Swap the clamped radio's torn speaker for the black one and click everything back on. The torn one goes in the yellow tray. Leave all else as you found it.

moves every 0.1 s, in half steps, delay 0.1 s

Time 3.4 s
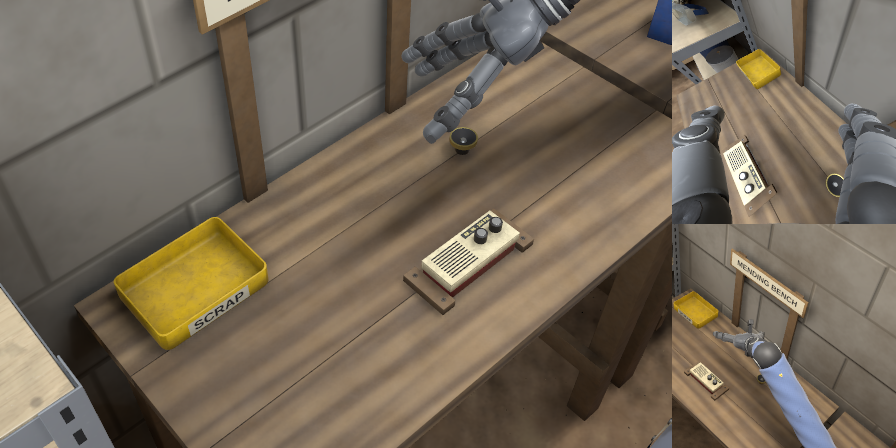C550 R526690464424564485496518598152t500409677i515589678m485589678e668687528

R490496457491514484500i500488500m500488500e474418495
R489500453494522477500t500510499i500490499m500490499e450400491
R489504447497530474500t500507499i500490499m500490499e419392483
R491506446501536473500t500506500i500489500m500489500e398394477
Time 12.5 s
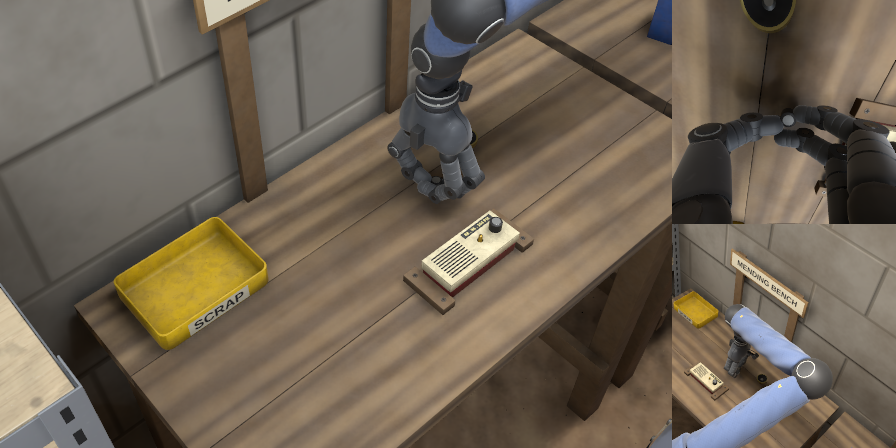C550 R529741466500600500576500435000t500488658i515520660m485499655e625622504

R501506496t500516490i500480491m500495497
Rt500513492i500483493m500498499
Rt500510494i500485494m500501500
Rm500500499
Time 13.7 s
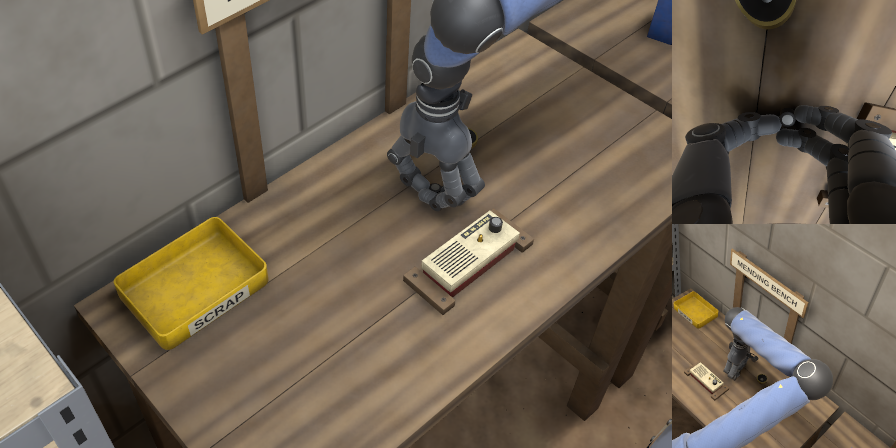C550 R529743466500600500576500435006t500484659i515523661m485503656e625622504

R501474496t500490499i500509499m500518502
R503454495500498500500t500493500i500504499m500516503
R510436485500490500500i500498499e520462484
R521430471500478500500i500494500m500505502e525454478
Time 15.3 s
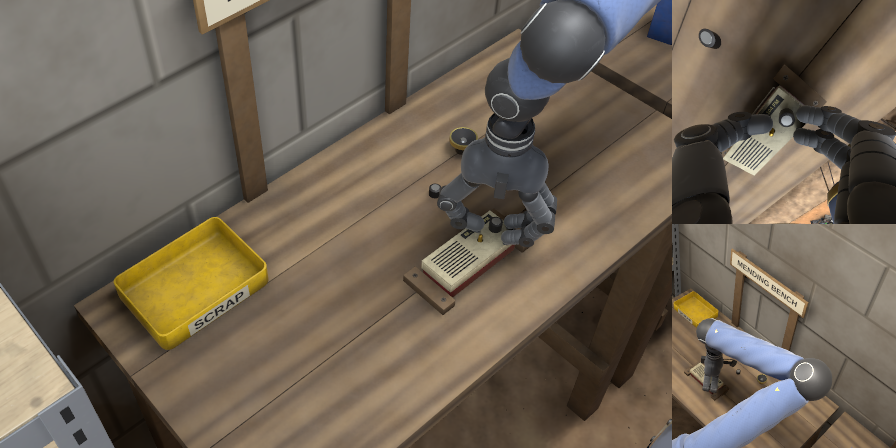C550 R550734439500600500597500477026t500475659i515524660m485523660e632611499

hold
R499498498
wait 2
Rt500505500i500495500m500495500
R499498498
Ri500495500m500495500
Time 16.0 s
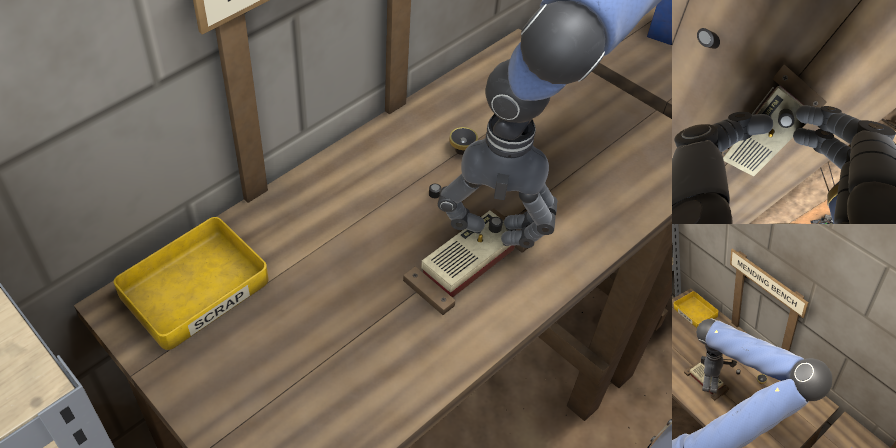C550 R550734439500600500597500477021t500478659i515521660m485521660e632611499

Rt500503500i500495500m500495500
Rt500503500i500499500m500495500
R499498498t500503500m500495500
R499498498t500504500m500495500
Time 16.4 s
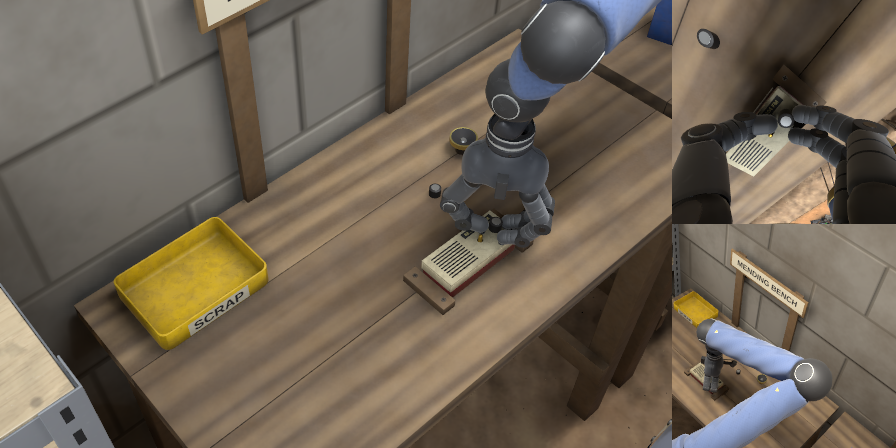C550 R550734439500600500597500476012t500482659i515519661m485515660e632611499

Rt500504500m500495500
Rt500499500m500495500
Rt500503497i500495498m500497498
Rt500512492i500488494m500492494
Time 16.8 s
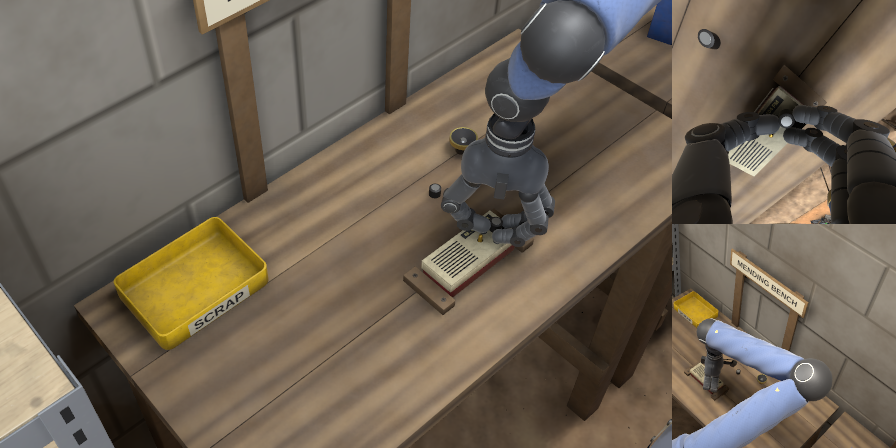C550 R550734440500600500597500476008t500483659i515519661m485509660e633611499

Rt500521486i500482490m500486490
R499494498t500522485i500480489m500486491
R501488498t500522485i500478488m500490494
R503480497m500491496
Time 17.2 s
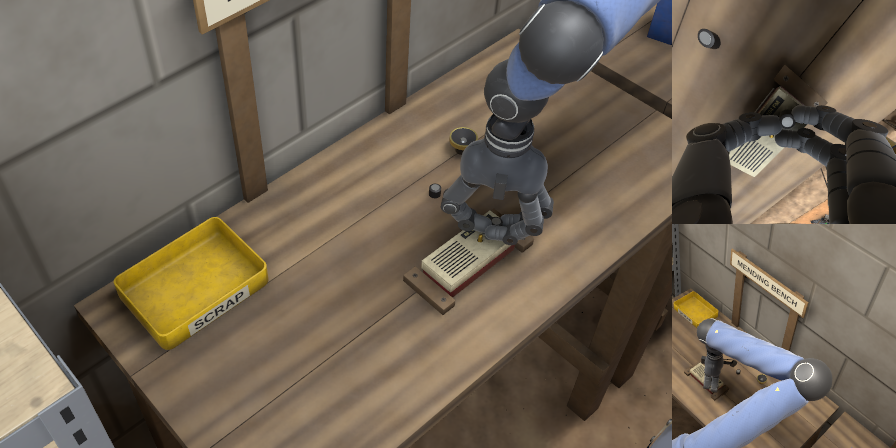C550 R549734440500600500597500476000t500487658i515518660m485500654e632611499

R503472497t500522484i500477488m500491495
R505472503t500520486i500476487
R510468514t500519488m500492495
R526472534t500516491i500478489m500494497
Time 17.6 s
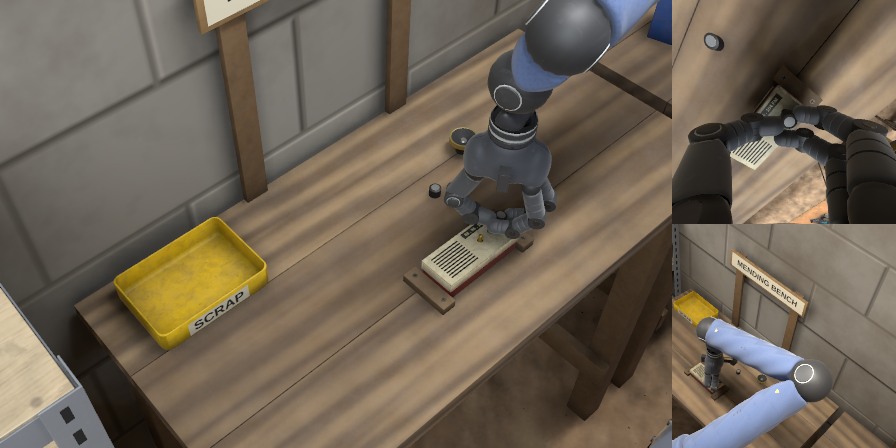C550 R550729440500600500597500477000t500489657i515519661m485499655e637609499

R548482561t500513493i500481490m500497498e586506520
R561506576t500509495i500483492m500499500e593520528
R560530575t500508496i500484492m500501500e582534533
R545554556t500511494i500482491m500498499e549544534
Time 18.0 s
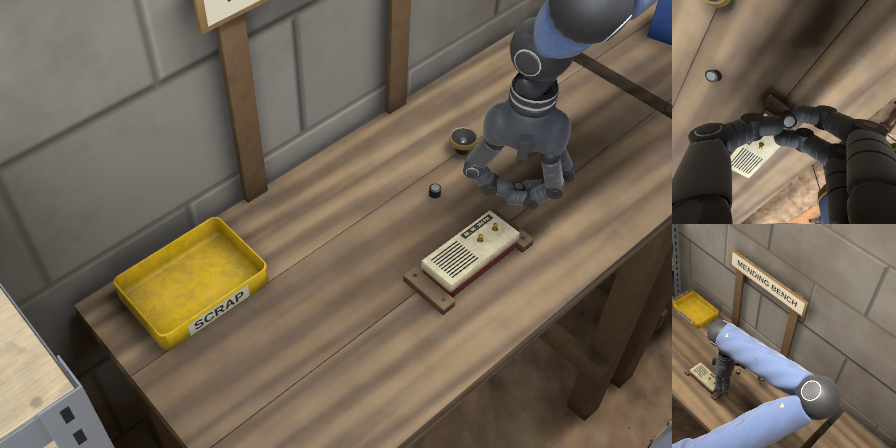C550 R560728454500600499597500476000t500488658i515519661m485499656e654612504

R525568530t500513492i500480489m500496497e514546529
R509562510t500516490i500478488m500494496
R502542499t500518489i500477487m500492495
R501520496t500519487i500475485m500491494
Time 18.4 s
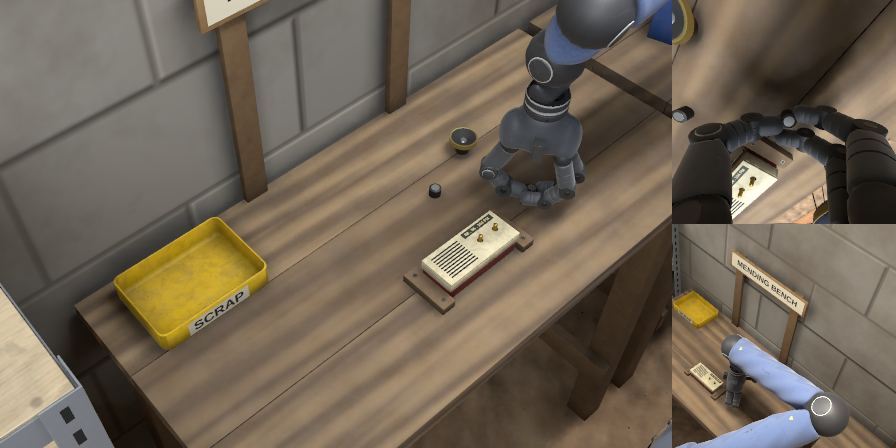C550 R565741460500600499597500477000t500488658i515519661m485500656e655620509

R501506496t500516490i500477487m500493496
Rt500513492i500479489m500496497
Rt500510495i500482491m500499499
Rt500508496i500484491m500500499
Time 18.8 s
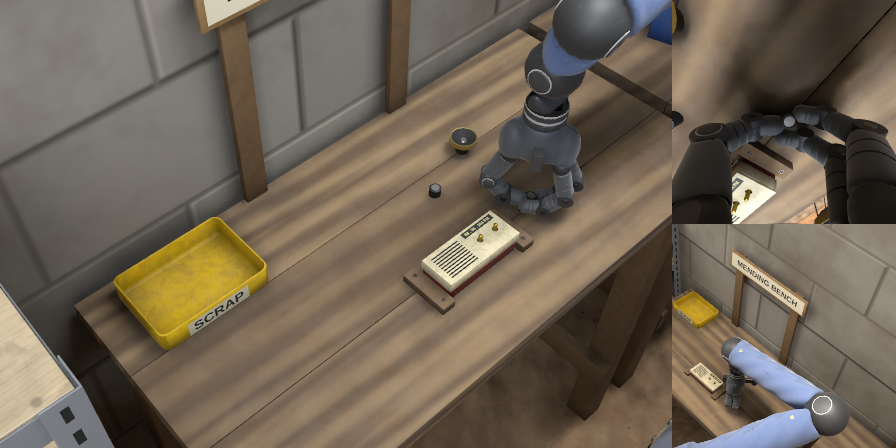C550 R565743460500600500597500477000t500489658i515519661m485499656e654621509

Ri500483491
hold
Rt500504498i500491496m500499500
R499498498t500501500i500499500
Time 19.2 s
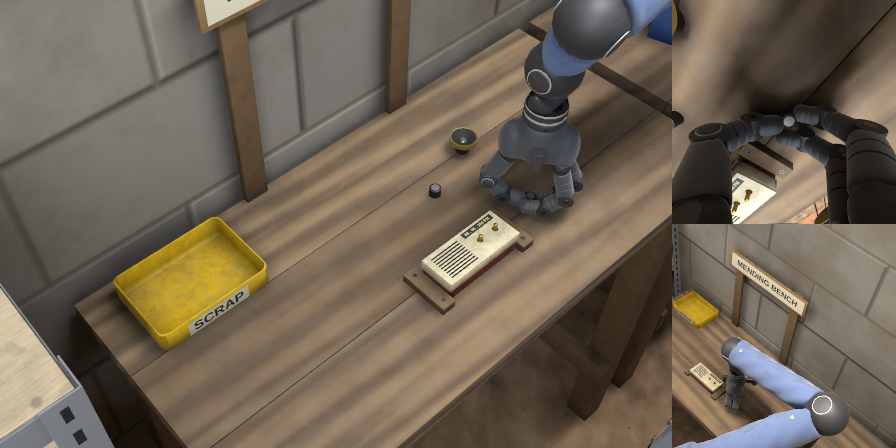C550 R565743460500600500597500477000t500488658i515519662m485500656e654621509

Rt500499500i500501500m500501500
Rt500498500i500502500m500503500
Rt500497499i500503499m500505500
R499496496t500492499i500507499m500514501
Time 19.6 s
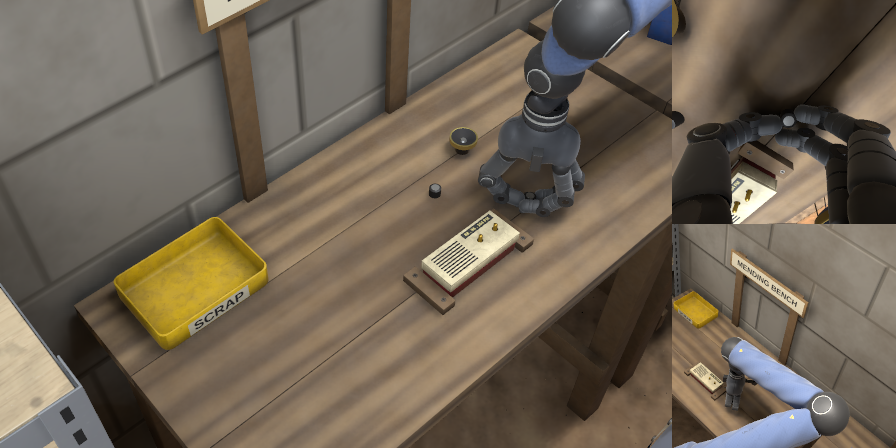C550 R565743460500600500597500477004t500485659i515522662m485502656e654621509

R499484496t500482500i500516499m500524503
R499462496500502500500t500479503i500521512m500529507
R496444493500506500500t500482509i500519517m500527514
R490436486500512500500t500487511i500509512e511466480
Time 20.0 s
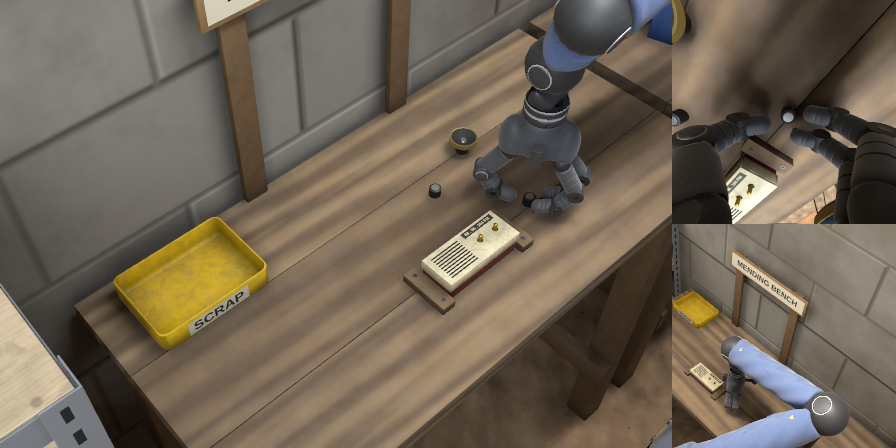C550 R565738460500600500597500475046t500466661i515541669m485528662e656618507

R481440476500520500500i500499501m500509507e493464475
R469450465500528500500i500495496m500503502
R461464457499532498500i500497496
R457478452499532498500
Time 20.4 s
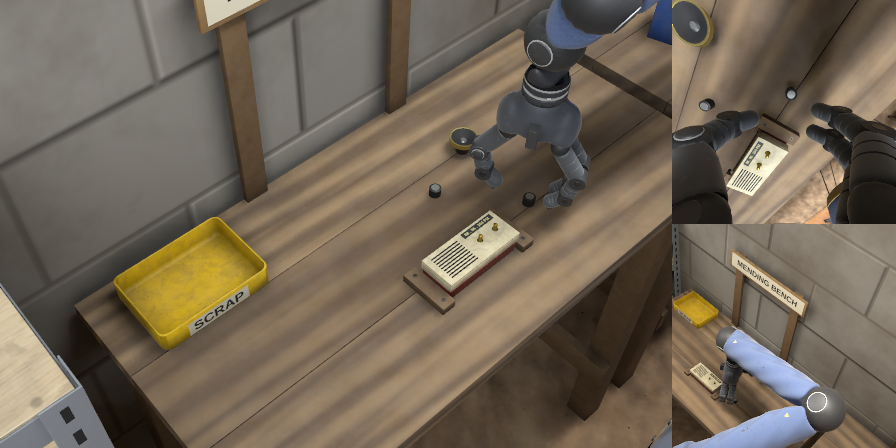C550 R560727454500600500592500460063t500456671i515542673m485542672e651611502

R456488448500532500500
R454494448500534500500e442492485
R454498448500534500500
R454502446500532500500
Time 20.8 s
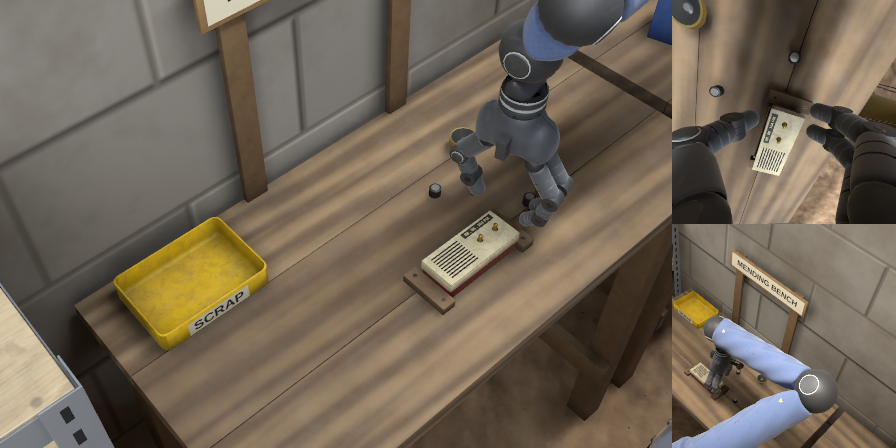C550 R551725444501600500579499439063t500456670i515542672m485542672e638608498

R456510448501528502500
R457518452501522502500
R469528463500514500500e449516496
R484540480e466522505
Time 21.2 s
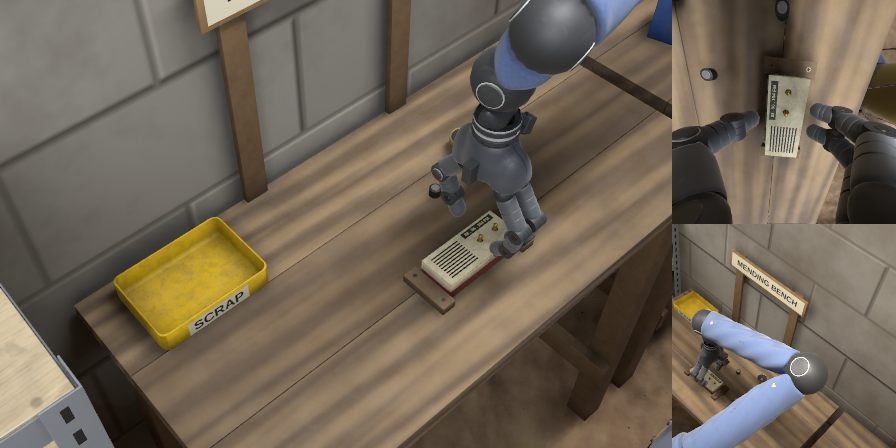C550 R542728434500600501567500425063t500456670i515542672m485542672e624610495

R496542493e483524515
R501530498
R501516498
hold
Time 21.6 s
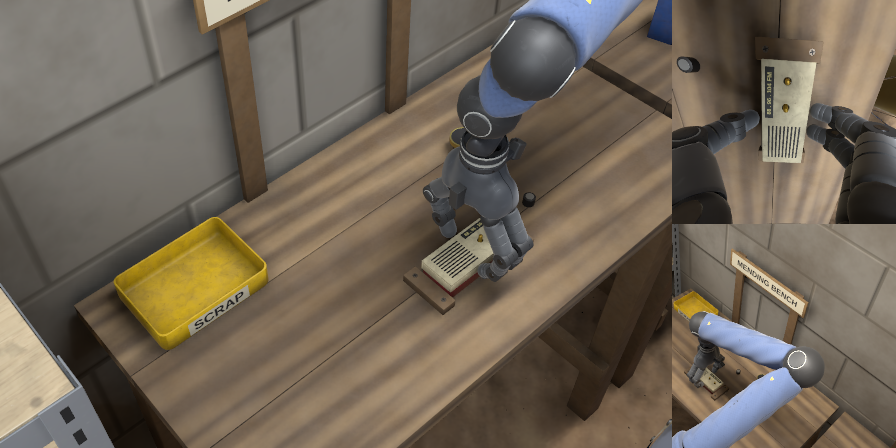C550 R541736433501600500566500425063t500456670i515542672m485542672e620613497

R499500498
hold
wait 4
Rt500504495i500495493m500496493
Rt500505492
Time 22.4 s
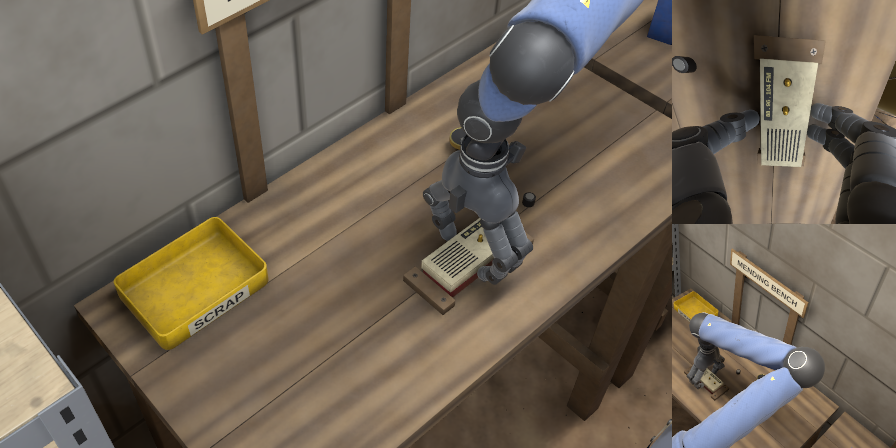C550 R541736433501600500566500425062t500457670i515542672m485541671e620613497

Rt500504493i500496493m500496493
Ri500501501m500501502
Rt500510501i500492499m500492499
Rt500521499i500482496m500482496
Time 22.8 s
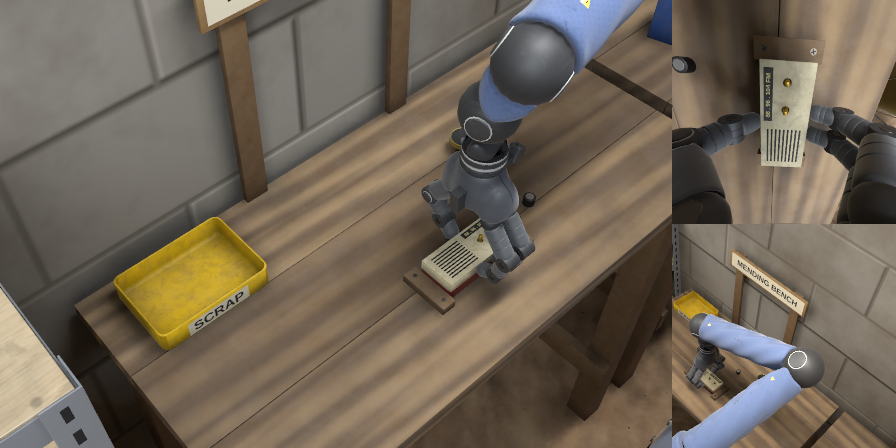C550 R541736433501600500566500425056t500461663i515539666m485539666e620613497

Rt500529492i500474491m500474490
Rt500529490m500475491
R501496496t500528486i500475489m500475488
R499490496498500501500
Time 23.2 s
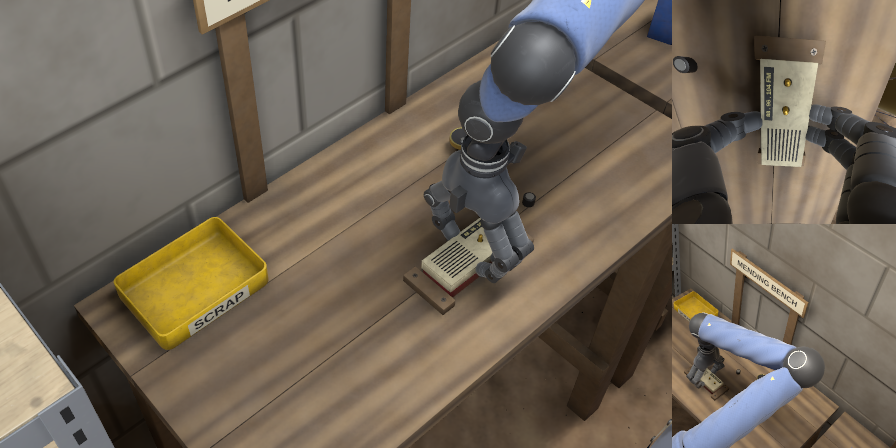C550 R541736433500600501566501425051t500463666i515537666m485537666e620613497

R499484496
R499480498
R499478498t500530486i500477491m500477491
R499468498
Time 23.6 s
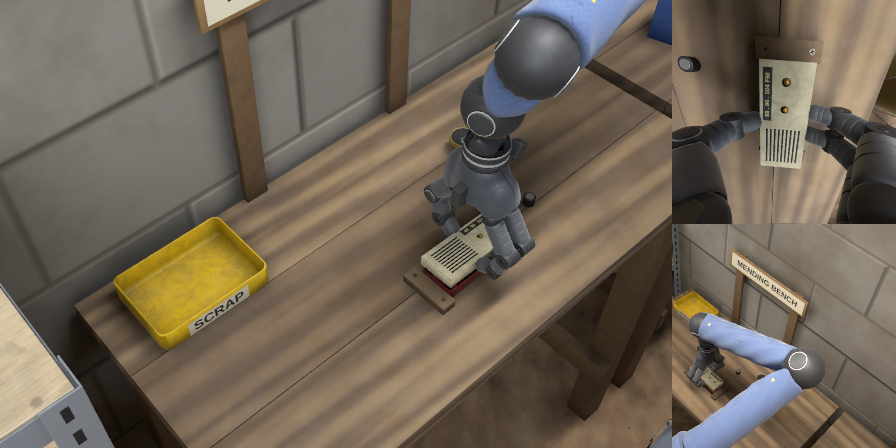C550 R541734433500600500566500425051t500462666i515536664m485536664e622612497

R492462502
R477466513
R454476527e487492489
R427488543e470498488
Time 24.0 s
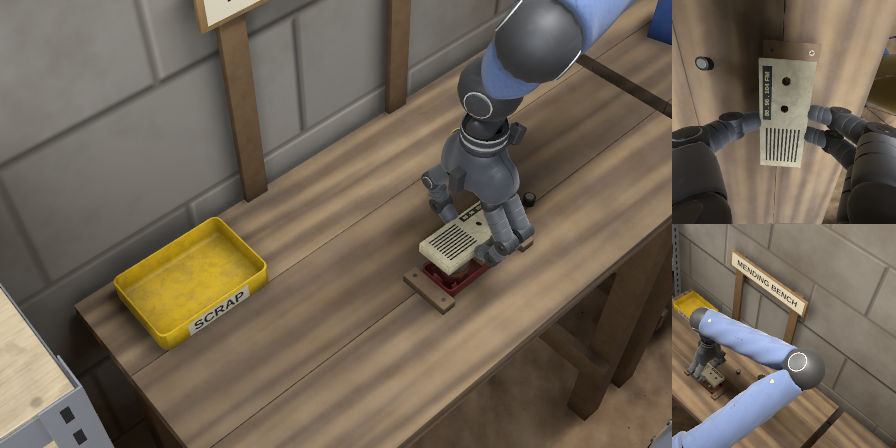C550 R538727435500600500566500425051t500462666i515536664m485535664e623609495

R409498554e457508487
R401506563e449516489
R408518559
R426534546i500479492m500479492
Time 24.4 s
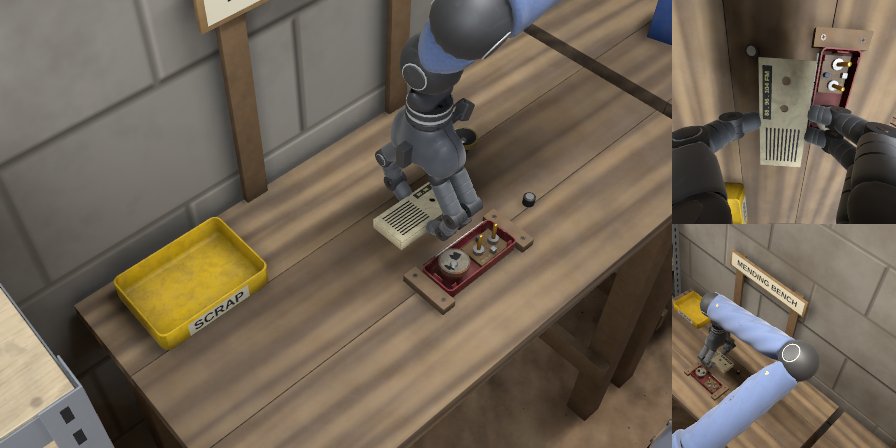C550 R519727447501600499566499425051t500462666i515535664m485535664e612611492

R452550528
R477556513
R494548502
R501532498
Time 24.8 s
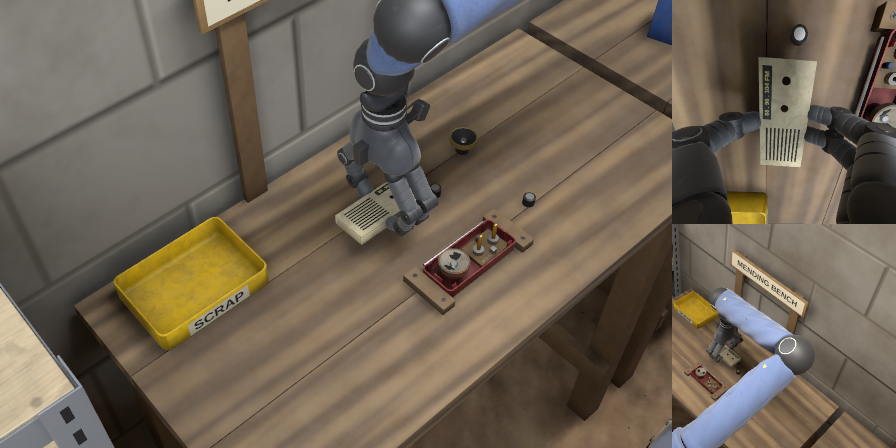C550 R511738453501600499566499425051t500462666i515536664m485535664e606619494

R501516496
R499506496
hold
hold
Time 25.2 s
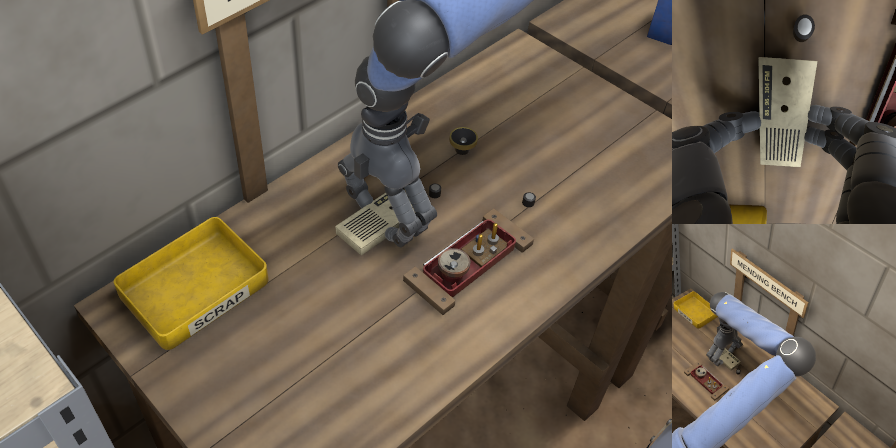C550 R511741453500600500566500425051t500462666i515536664m485536664e605620494

hold
Rt500516494i500489497m500489497
R499496498t500500501i500499500m500499500
R499494498t500499502i500501503m500501503
R499492498t500499504i500502505m500502505e501494496
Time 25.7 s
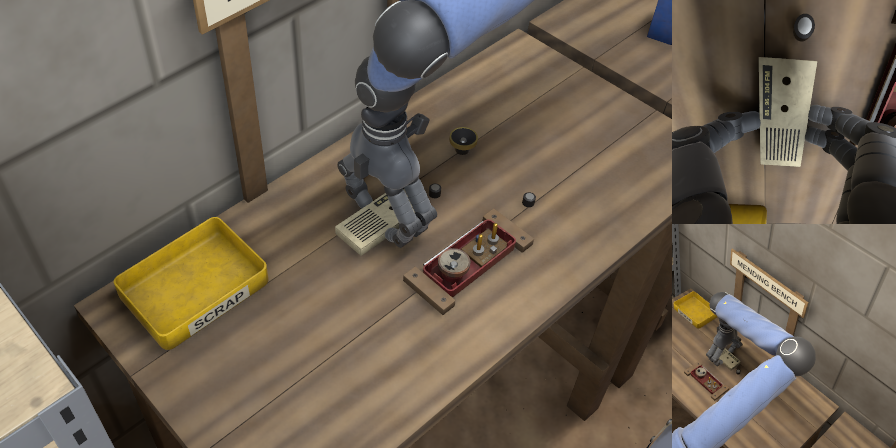C550 R511741453500600500566500425055t500460667i515537666m485537665e605620494

R501490498t500499505i500502506m500502506
R501484496
R499470496
R501456496m500500501
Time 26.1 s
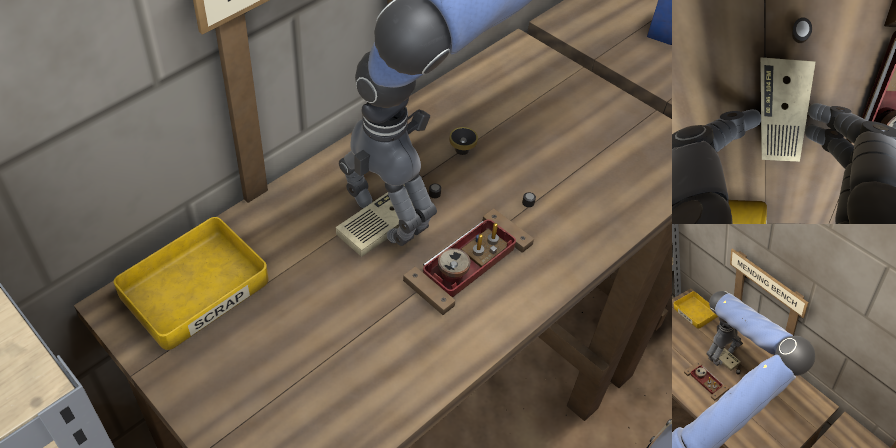C550 R511738453500600500566500425058t500459672i515540671m485540671e606617493

R516452481t500499499i500501501m500501501
R533458464t500498498i500502500m500502500
R556472439m500502500e527480499
R570484422e527482501
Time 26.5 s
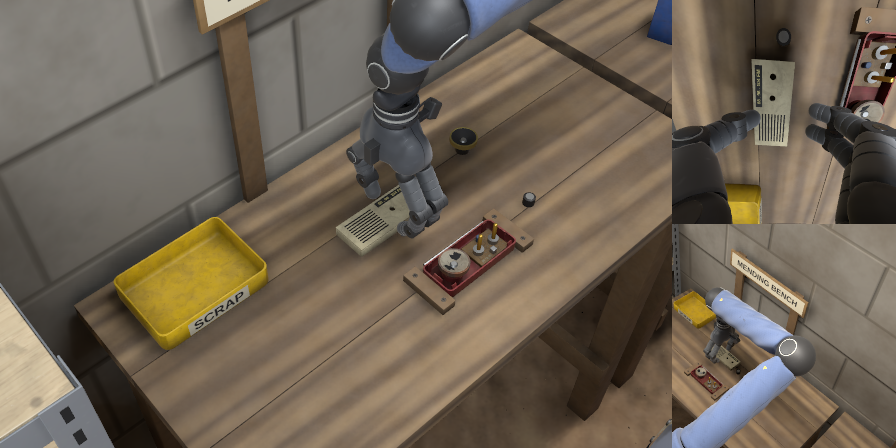C550 R517730446500600500566500425061t500457671i515541672m485541672e611612492

R576494416t500499500i500501500e523488502
R572498422
R557502436
R541504455
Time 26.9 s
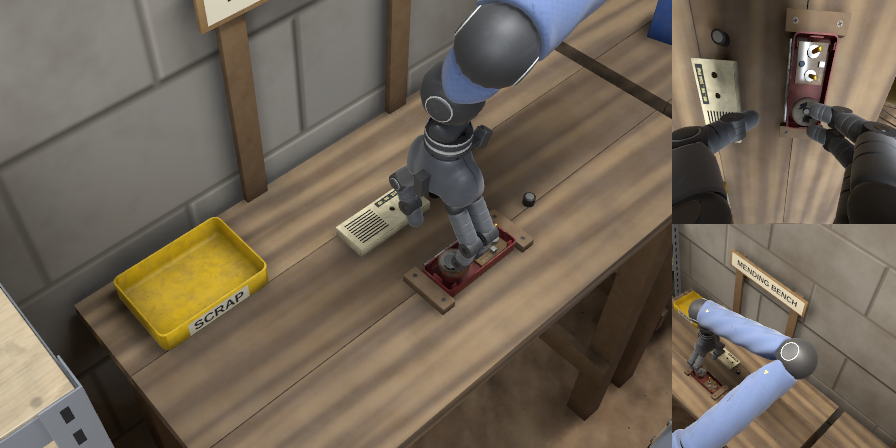C550 R532729431499600501566501425063t500457671i515542672m485542672e615610492

R522504475
hold
hold
R499498496
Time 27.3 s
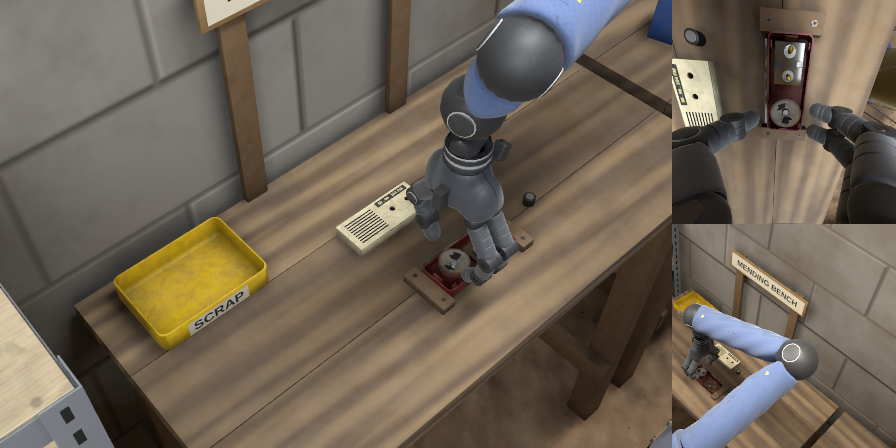C550 R535730428500600500566500425063t500457671i515542672m485542672e616610493

hold
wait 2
R499514498t500504495i500496493m500495493
R499528498t500505491
R499532498i500496493m500496493
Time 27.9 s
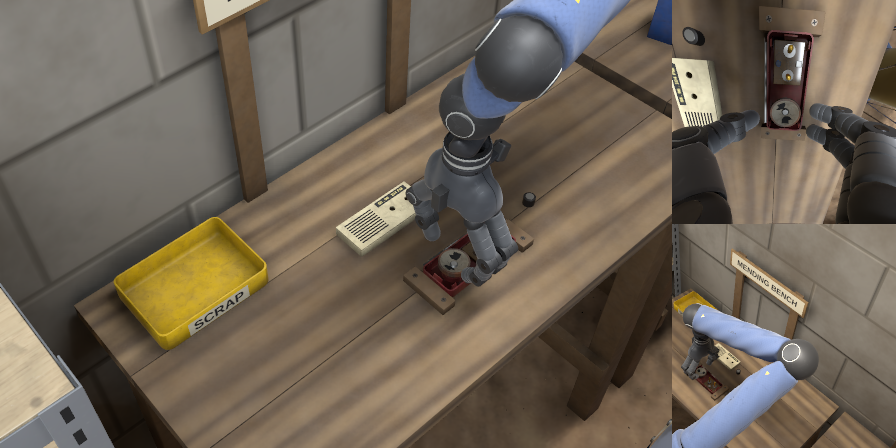C550 R534732428500600500566500425057t500459668i515539668m485538668e614612493

R499524498t500502496i500496494m500497494e491510505
R501516496t500501498e494506502
R501514496t500501498
Rt500502497
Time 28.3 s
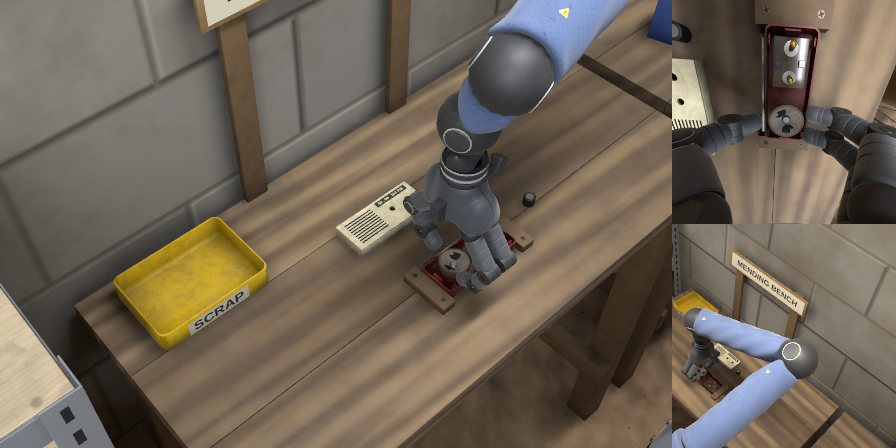C550 R534737428500600500566500425049t500463661i515534661m485534661e612614494

Rt500502501i500498499m500498499
Rt500506501i500494498m500494498
Rt500500501i500499500m500499500
Rt500499498i500502500m500501500
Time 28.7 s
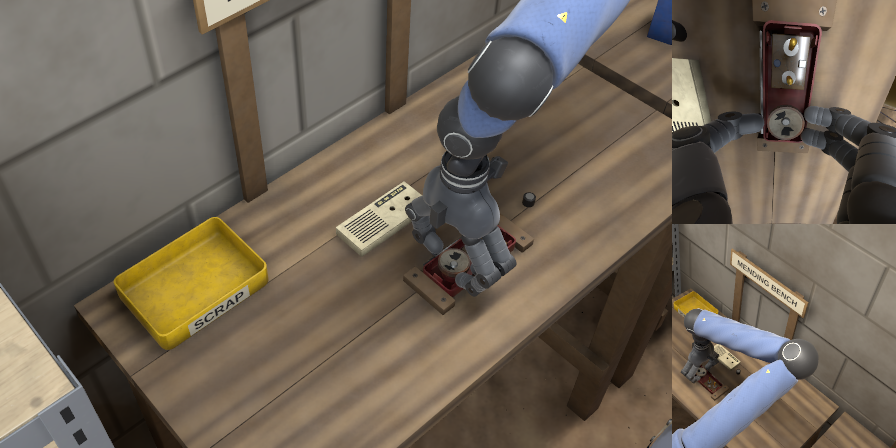C550 R535738428500600500566500425042t500467660i515531659m485532660e612614494

Ri500503501m500502501
Rt500502499i500496501m500496501
Rt500504499m500495500
Rt500503500i500495500m500499500
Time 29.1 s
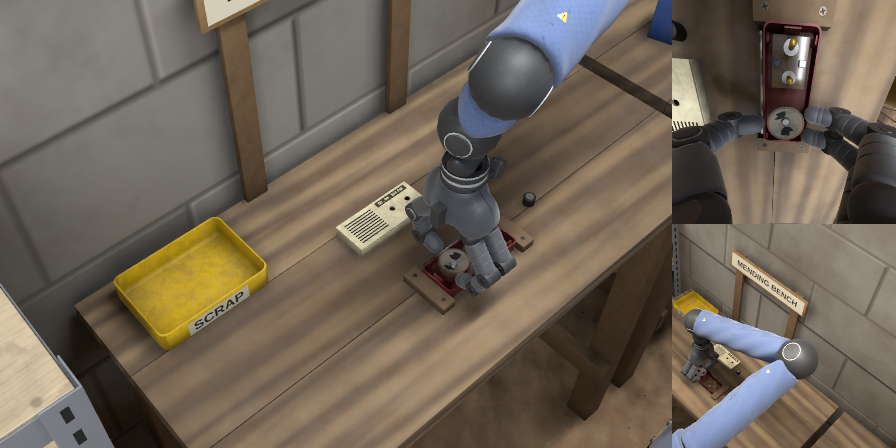C550 R534738428500600500566500425043t500466659i515531660m485532661e612614494

R499500498t500506500i500494499
Rt500502500i500498499m500498499
Rt500504498i500497498m500495498
Rt500506497i500494497m500492497
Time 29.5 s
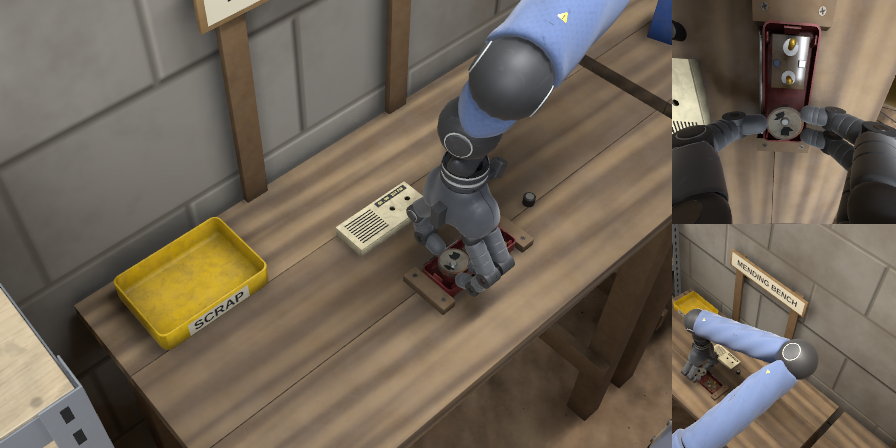C550 R535738428500600500566500425039t500469659i515528660m485532660e612614494

hold
R499496498t500506498i500493498m500492498
R498488499
R498474499
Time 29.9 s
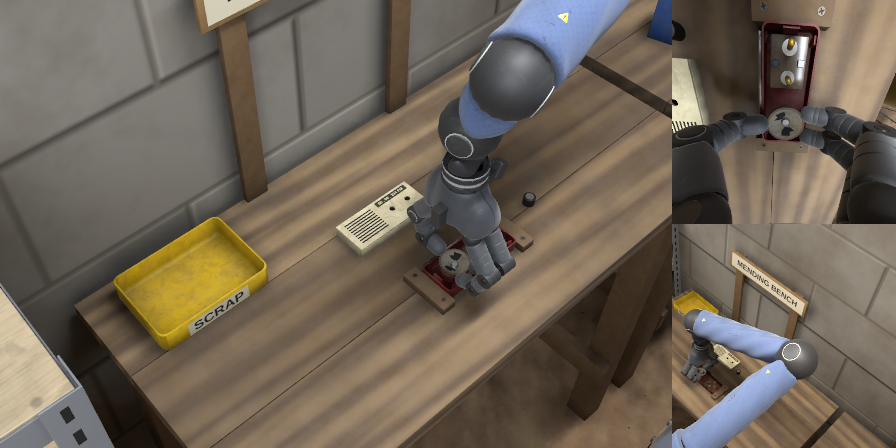C550 R535737428500600500566500425036t500470658i515528660m485529660e612614494

R496454499501500502500t500506498i500492497
R491436496502502506500
R471434492506508521500
R447444488510516537500e525474491
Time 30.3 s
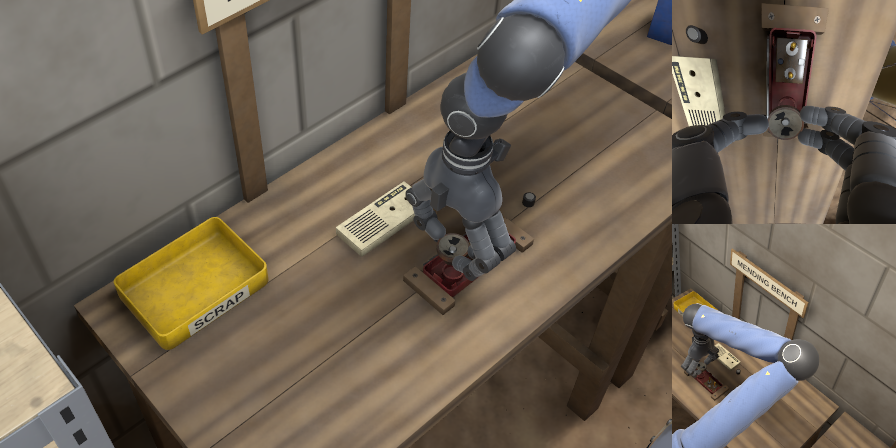C550 R532726428493600502564506423036t500470658i515528660m485529660e617609492

R432462488509522545500e515486496
R426478487505528548500
R426492487499530550500
R426498487497530551500
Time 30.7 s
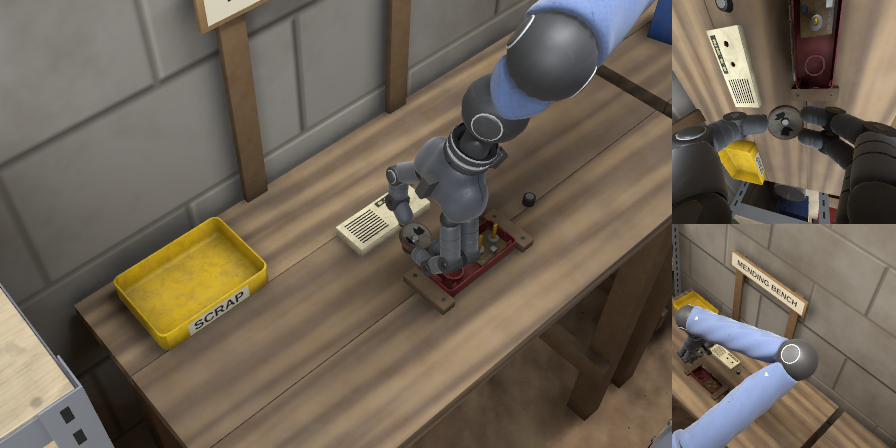C550 R516721426462592510543527414036t500470658i515528660m485529660e618608492

R422500487493530548500
R410500483485532544500e458534506
R394500484476538532500e442540500
R382500485468540519500e431542492
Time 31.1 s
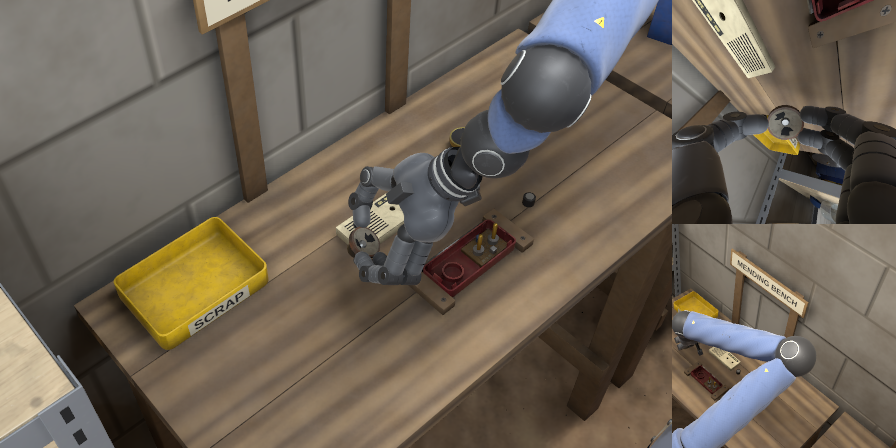C550 R497720423441579513513526404036t500470658i515528660m485529660e608613491

R382500485468540503500
R389498487468536488500
R401498488470534475500
R412496489473532464500
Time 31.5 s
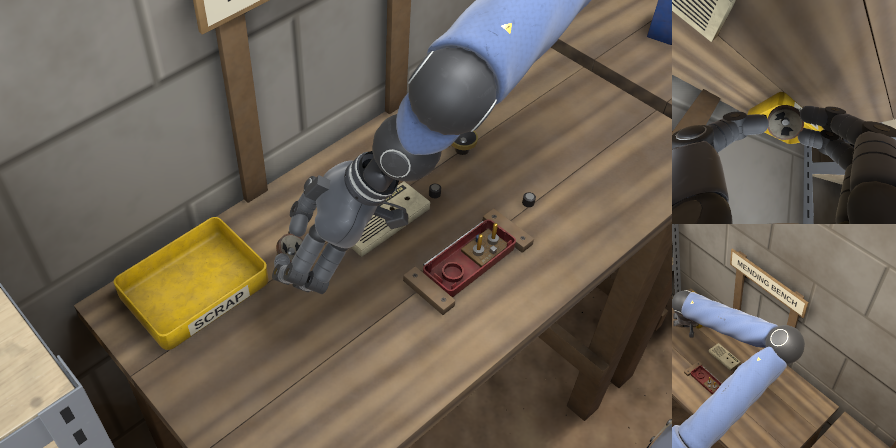C550 R474721421450586509487503401036t500470658i515528660m485529660e591619485

R416496488478530458500
R418498490481528455500e392512410
R425502490486524458500e395512399
R433502490492518463500
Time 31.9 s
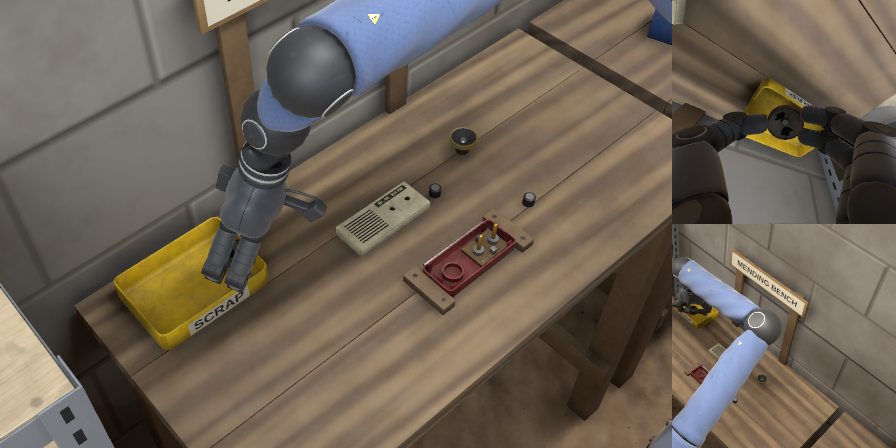C550 R458721419481598503467496406036t500470658i515528660m485528660e570622467

R440508492495512468500
R448516492495508476500e422514397
R461524494498506486500e443506414
R479514498e472500452
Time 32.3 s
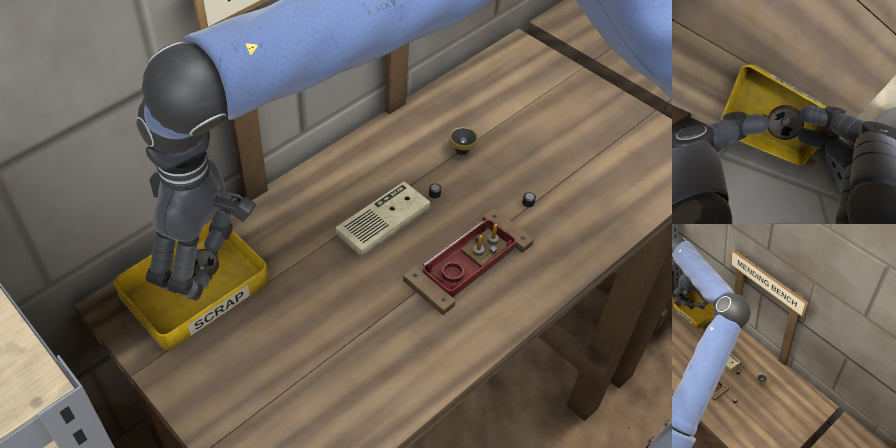C550 R447725418500600499460499408035t500470658i515528660m485528660e554624446

R496504499502500499500e489504482
R503496503
hold
hold
